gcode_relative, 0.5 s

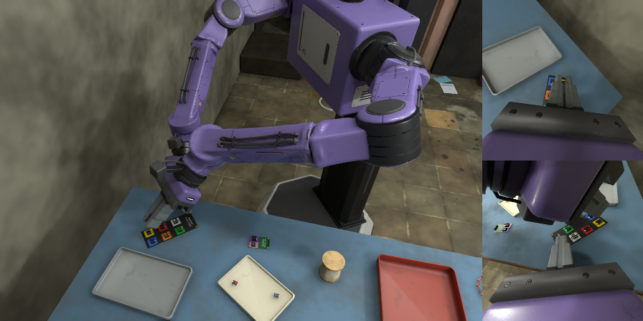R 570 262 19, 24 84 -48, 96 -27 0, 0. L 650 295 48, 69 12 -71, 18 -98 0, 7. Camera 626 795 675, -24 -68 -69, -94 33 1

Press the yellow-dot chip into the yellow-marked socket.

T2 G91 G1 X0.8 Y-1.0 Z-4.0 A0.0 B0.0 C0.0 S0.0
